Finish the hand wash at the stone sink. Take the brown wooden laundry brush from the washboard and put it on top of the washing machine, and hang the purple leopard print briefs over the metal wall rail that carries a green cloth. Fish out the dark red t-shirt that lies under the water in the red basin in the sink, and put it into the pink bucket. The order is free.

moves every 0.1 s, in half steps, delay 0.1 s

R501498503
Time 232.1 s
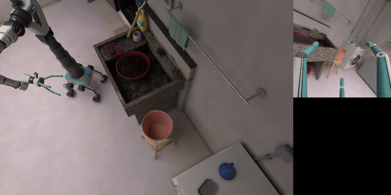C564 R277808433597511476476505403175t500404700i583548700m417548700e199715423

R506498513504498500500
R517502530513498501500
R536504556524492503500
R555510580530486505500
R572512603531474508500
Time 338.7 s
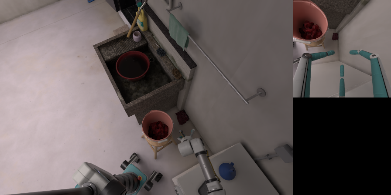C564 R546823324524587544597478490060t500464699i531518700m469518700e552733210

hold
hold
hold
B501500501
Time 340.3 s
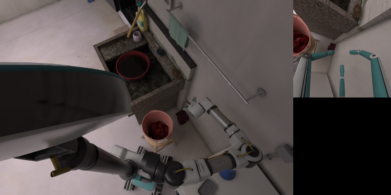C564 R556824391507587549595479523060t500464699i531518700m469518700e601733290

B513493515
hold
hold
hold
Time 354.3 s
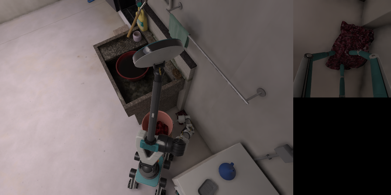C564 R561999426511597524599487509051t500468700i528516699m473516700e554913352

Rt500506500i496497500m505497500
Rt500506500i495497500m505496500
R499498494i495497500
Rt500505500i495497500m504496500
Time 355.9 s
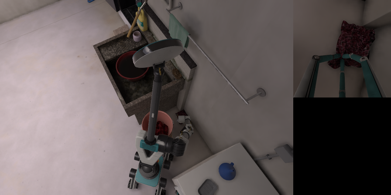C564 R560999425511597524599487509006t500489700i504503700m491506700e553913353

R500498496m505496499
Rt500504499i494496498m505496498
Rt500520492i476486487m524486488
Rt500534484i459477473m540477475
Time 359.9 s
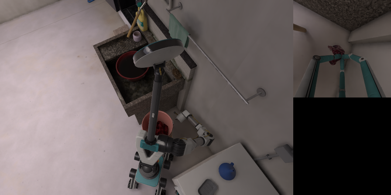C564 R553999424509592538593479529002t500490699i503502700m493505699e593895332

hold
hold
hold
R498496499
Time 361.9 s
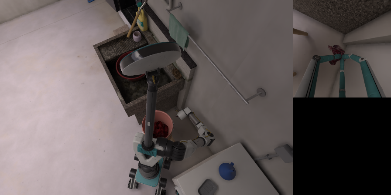C564 R553982426509591540593478529001t500490699i503502700m493505699e588872329

R500440500e482440495
R498444499e480442494
R498442499e482440495
R498446499e480442494
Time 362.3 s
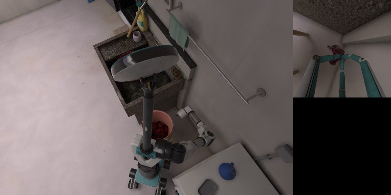C564 R553973426509591540593478529001t500490699i503502700m493505699e585863328

R498444499e482442495
R498446499e482444495
R498446499e482444495
R498446499e482444495
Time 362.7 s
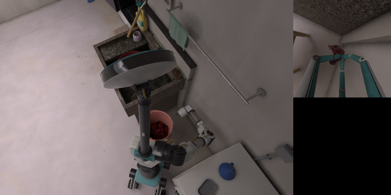C564 R553965426509591539593478529001t500490699i503502700m493505699e582853327

R499444497500500500500e482444495
R498446496e482444495
R498446496e482444495
R497446498e481444497
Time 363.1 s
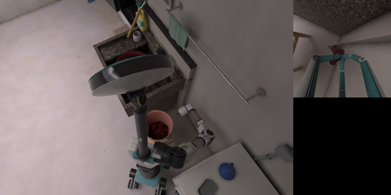C564 R553956426509591539593478529002t500490699i503502700m493505699e579844326

R498444499e481444497
R498444499e481444497
R499446497e481444497
R498444496e481444497
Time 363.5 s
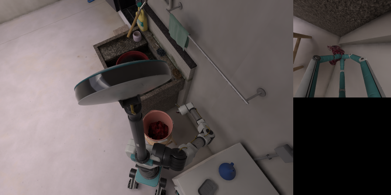C564 R553948426509591539593478528002t500490699i503502700m493505699e577835325

R498444496e481442497
R498442496e481442497
R499442497e482440498
R498444496e481442500
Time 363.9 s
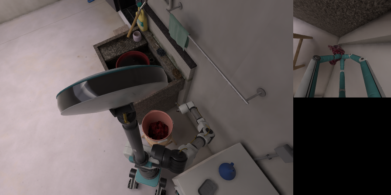C564 R553939425509591539593478528002t500490699i503502700m493505699e574825325

R497440498499500502500e484442499
R497444498e482444498
R499442497e484444499
R498444496e484444499
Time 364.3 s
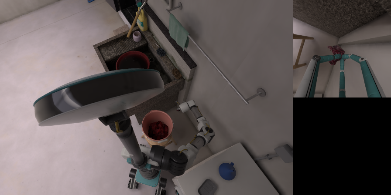C564 R553930425509592539594479529002t500490699i503502700m493505699e571815324

R498444496e486442500
R498444496e486444500
R497442498e486444500
R499442497e486444500
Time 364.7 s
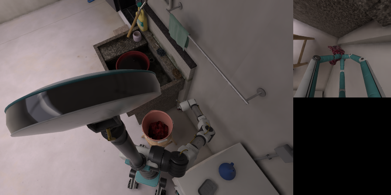C564 R553922425508592539594479529002t500490699i503502700m493505699e569806324

R498440496498500499500e487442501
R498440496e489442502
R497444498e489444502
R497450498e486448503
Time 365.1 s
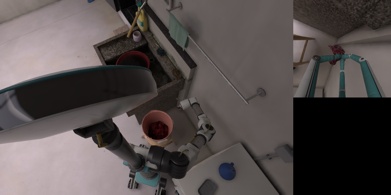C564 R553912424509592538594479529002t500490699i503502700m493505699e568796324

R497460498e483454504
R499468497e486464503
R499476497e492476502
Re497486501
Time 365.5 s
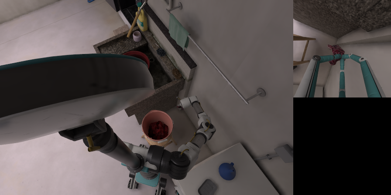C564 R553907424509592538593479529002t500490699i503502700m493505699e566789325

hold
hold
hold
hold
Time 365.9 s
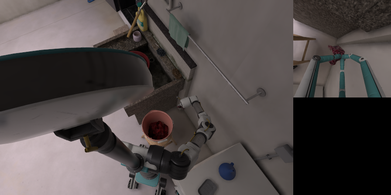C564 R553906424509592538593479529002t500490699i503502700m493505699e566788325

hold
hold
hold
hold
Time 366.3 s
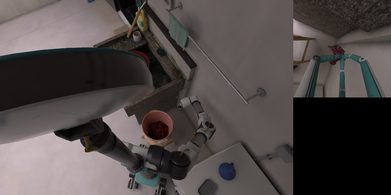C564 R553906424509592538593479529002t500490699i503502700m493505699e566788325

hold
hold
hold
hold
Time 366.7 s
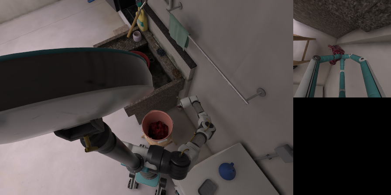C564 R553906424509592538593479529002t500490699i503502700m493505699e566788325

hold
hold
hold
hold
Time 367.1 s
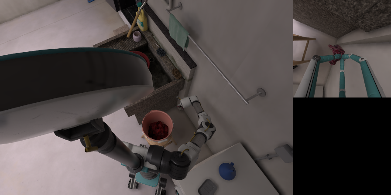C564 R553906424509592538593479529002t500490699i503502700m493505699e566788325

hold
hold
hold
hold
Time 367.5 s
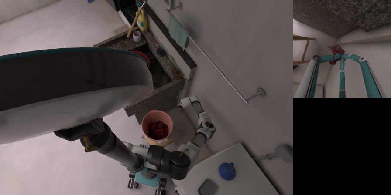C564 R553906424509592538593479529002t500490699i503502700m493505699e566788325

hold
hold
hold
hold
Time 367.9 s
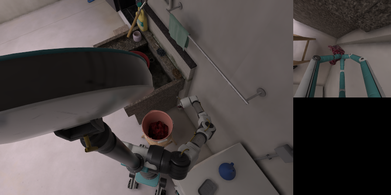C564 R553905424509592538593479529002t500490699i503502700m493505699e566788325

hold
hold
hold
hold
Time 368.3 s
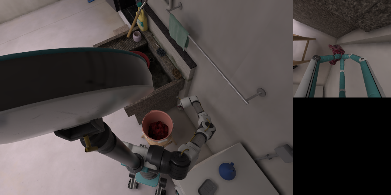C564 R553905424509592538593479529002t500490699i503502700m493505699e566788325

hold
hold
R496478495503500499500
R495456492
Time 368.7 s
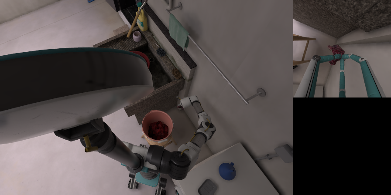C564 R553905424509592538593479529002t500490699i503502700m493505699e566788325

R496426488507502500500
R496404483510502499500
R496382481513504499500
R492368479513504499500
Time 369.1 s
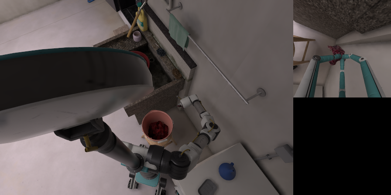C564 R553894423509590542594478527001t500491699i503502700m493505699e576782320

R492356479513504499500
R492354479514502497500
R494352480514502497500
R491352480514502497500
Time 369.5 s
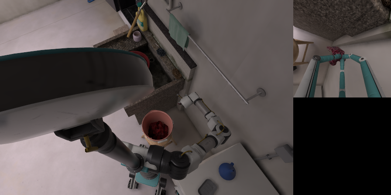C564 R552871420511587549594475523001t500491699i503502700m493505699e587773313

R491352480514502497500
R491354480515500498500
R492354483517500496500
R493356481517500496500
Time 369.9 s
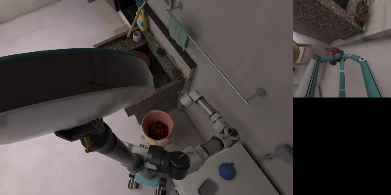C564 R551848418513582556594472520001t500491699i503502700m493505699e594765307

R491354485517500496500
R491358485515500495500
R490370486515500495500
R491388487512498496500
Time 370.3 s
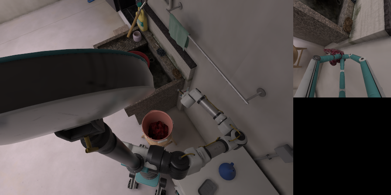C564 R550824416514576563593468518001t500491699i503502700m493505699e598757303

R493414488511498498500
R495436492
R496460495
R497478498
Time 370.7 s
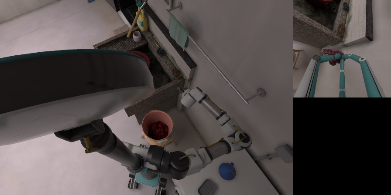C564 R550810414515572567592466517001t500491699i503502700m493505699e600753301

hold
hold
hold
hold
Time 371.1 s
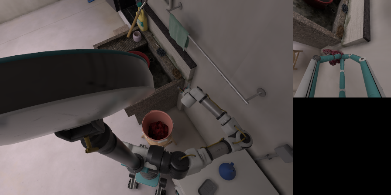C564 R550809414515572568592466516001t500491699i503502700m493505699e600753301

hold
R497498498
R495498497
hold
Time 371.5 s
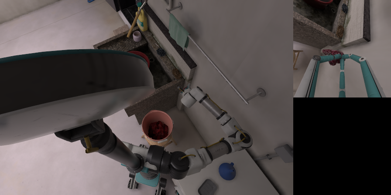C564 R550809414515572568592466516001t500491699i503502700m493505699e600753301

hold
hold
hold
hold
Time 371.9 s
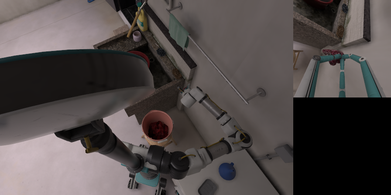C564 R549809414515572568592466516001t500491699i503502700m493505699e600753301

B495503494
B484510480
B471518464
B460526450
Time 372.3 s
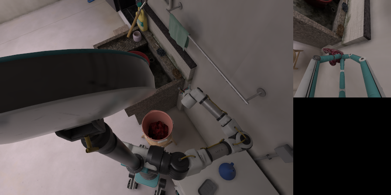C564 R552810409517573567593466513001t500491699i503502700m493505699e596753290

B452532440
R492496502501500498500 B448535435
B448534436
R497498501 B453530441
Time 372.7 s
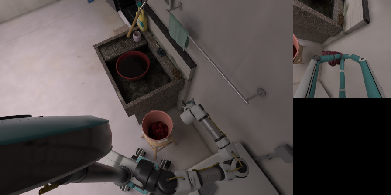C564 R553808377528572563594465497001t500491698i503502700m493505699e577753252

B461525451
B472517464
Rm547473467 B486508481
hold
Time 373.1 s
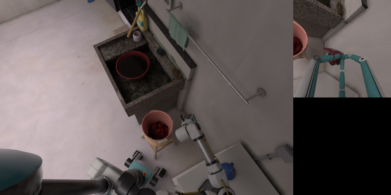C564 R551808353536572559593465485001t500491698i503502700m493504699e563753228

hold
hold
hold
hold
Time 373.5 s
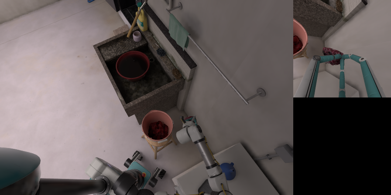C564 R554809352536572559593466485001t500491698i503502700m493504699e563753228

hold
hold
hold
hold
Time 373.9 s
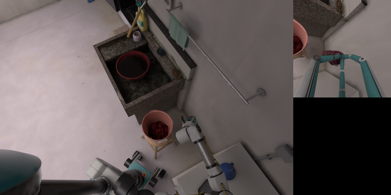C564 R553809353536572559593465485001t500491698i503502700m493504699e563753229

hold
hold
hold
hold
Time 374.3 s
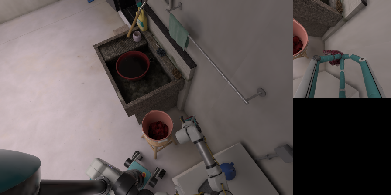C564 R553809353536572559593465485001t500491698i503502700m493504699e563753229

hold
hold
hold
hold
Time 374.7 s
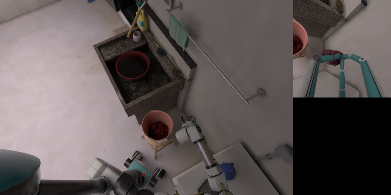C564 R553809353536572559593465485001t500491698i503502700m493504699e563753229

hold
hold
hold
hold
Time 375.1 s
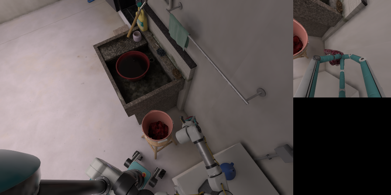C564 R553809352536572559593465485001t500491698i503502700m493504699e563753229

hold
hold
hold
hold
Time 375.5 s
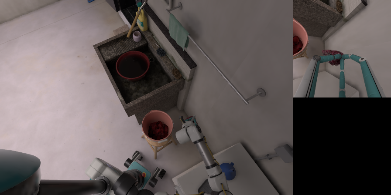C564 R553809352536572559593465485001t500491698i503502700m493504699e563753229

hold
hold
hold
hold
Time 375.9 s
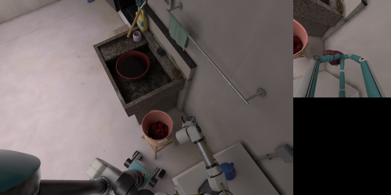C564 R553809352536572559593465485001t500491698i503502700m493504699e563753229

hold
hold
hold
hold
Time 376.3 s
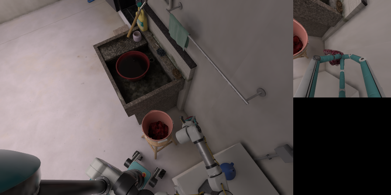C564 R553809352536572559593465485001t500491698i503502700m493504699e563753229

hold
hold
hold
hold
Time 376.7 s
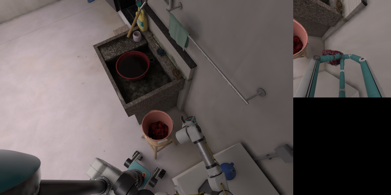C564 R553809352536572559593465485001t500491698i503502700m493504699e563753229

hold
hold
hold
hold
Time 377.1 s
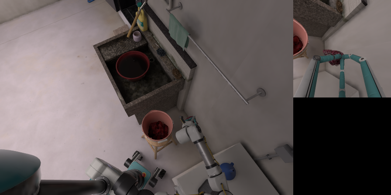C564 R553809352536572559593465485001t500491698i503502700m493504699e563753229

R495480504501500498500
R495460508504500498500
R492430516508502495500
R490410522508502495500
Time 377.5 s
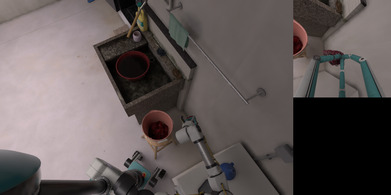C564 R553805353537571560592465485001t500491698i503502700m493504699e563752230

R489388529510502492500
R487374532510502492500
R487366535513504491500
R487362535513504491500
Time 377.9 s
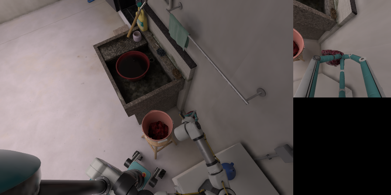C564 R552788358540566563591462482001t500491698i503502700m493504699e564747235

R487362535513504491500
R489360536513502491500
R489360536513502491500
R489360536513502491500
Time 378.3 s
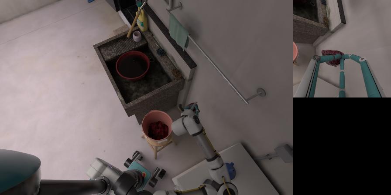C564 R551765364544560567589460477001t500491698i503502700m493504699e564740243

R489362536513504491500
R489362536513504491500
R491362537513504491500
R492360535513502491500
